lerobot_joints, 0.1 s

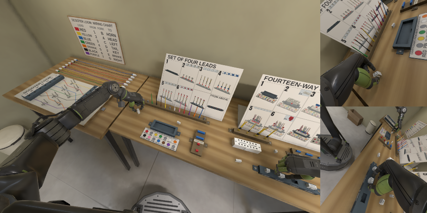R joints 59 92 -98 84 144 -56 -112, 291 -491 833, 1 2 -100, 31 95 2, 13, tips 14 27 124, 15 67 126, 6 43 74, -10 40 65, -21 40 59. L joints 52 34 -55 64 83 -57 -45, 584 192 832, 0 0 -100, -53 85 0, 13, tips 15 -27 125, 15 -66 125, 7 -44 74, -10 -40 66, -21 -39 60. Torso joints 461. Base. Head 6 49. Camera 100 6 1427, 66 7 -75, 10 -99 0
{"right_j1.pos": 58.6, "right_j2.pos": 91.5, "right_j3.pos": -98.2, "right_j4.pos": 83.6, "right_j5.pos": 143.9, "right_j6.pos": -55.6, "right_j7.pos": -112.2, "right_grip.pos": 14, "right_thumb_x.pos": 14.5, "right_thumb_y.pos": 27.0, "right_thumb_z.pos": 124.3, "right_index_x.pos": 15.3, "right_index_y.pos": 67.1, "right_index_z.pos": 125.6, "right_middle_x.pos": 6.2, "right_middle_y.pos": 43.0, "right_middle_z.pos": 73.7, "right_ring_x.pos": -10.1, "right_ring_y.pos": 40.4, "right_ring_z.pos": 65.4, "right_little_x.pos": -21.4, "right_little_y.pos": 39.5, "right_little_z.pos": 59.4, "left_j1.pos": 52.1, "left_j2.pos": 33.7, "left_j3.pos": -55.3, "left_j4.pos": 63.7, "left_j5.pos": 83.1, "left_j6.pos": -57.0, "left_j7.pos": -44.8, "left_grip.pos": 13, "left_thumb_x.pos": 14.9, "left_thumb_y.pos": -27.1, "left_thumb_z.pos": 124.5, "left_index_x.pos": 15.1, "left_index_y.pos": -66.0, "left_index_z.pos": 125.3, "left_middle_x.pos": 6.5, "left_middle_y.pos": -43.8, "left_middle_z.pos": 74.1, "left_ring_x.pos": -9.9, "left_ring_y.pos": -40.1, "left_ring_z.pos": 65.9, "left_little_x.pos": -21.5, "left_little_y.pos": -39.0, "left_little_z.pos": 59.7, "t1.pos": 460.6, "forward.pos": 0.0, "left.pos": 0.0, "turn_left.pos": 0.0, "pan.pos": 6.0, "tilt.pos": 48.7}

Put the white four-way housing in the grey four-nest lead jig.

{"right_j1.pos": 58.6, "right_j2.pos": 91.5, "right_j3.pos": -98.2, "right_j4.pos": 83.6, "right_j5.pos": 143.9, "right_j6.pos": -55.6, "right_j7.pos": -112.1, "right_grip.pos": 14, "right_thumb_x.pos": 14.7, "right_thumb_y.pos": 27.3, "right_thumb_z.pos": 124.3, "right_index_x.pos": 14.9, "right_index_y.pos": 66.4, "right_index_z.pos": 125.6, "right_middle_x.pos": 6.1, "right_middle_y.pos": 43.1, "right_middle_z.pos": 73.9, "right_ring_x.pos": -10.1, "right_ring_y.pos": 40.4, "right_ring_z.pos": 66.4, "right_little_x.pos": -20.8, "right_little_y.pos": 39.4, "right_little_z.pos": 60.0, "left_j1.pos": 51.8, "left_j2.pos": 33.6, "left_j3.pos": -55.2, "left_j4.pos": 63.4, "left_j5.pos": 83.0, "left_j6.pos": -56.7, "left_j7.pos": -45.2, "left_grip.pos": 13, "left_thumb_x.pos": 15.4, "left_thumb_y.pos": -26.6, "left_thumb_z.pos": 123.7, "left_index_x.pos": 14.6, "left_index_y.pos": -66.6, "left_index_z.pos": 125.3, "left_middle_x.pos": 6.5, "left_middle_y.pos": -43.4, "left_middle_z.pos": 74.6, "left_ring_x.pos": -9.9, "left_ring_y.pos": -40.4, "left_ring_z.pos": 66.4, "left_little_x.pos": -21.0, "left_little_y.pos": -39.0, "left_little_z.pos": 60.1, "t1.pos": 460.6, "forward.pos": 0.0, "left.pos": 0.1, "turn_left.pos": 0.0, "pan.pos": 6.0, "tilt.pos": 48.7}
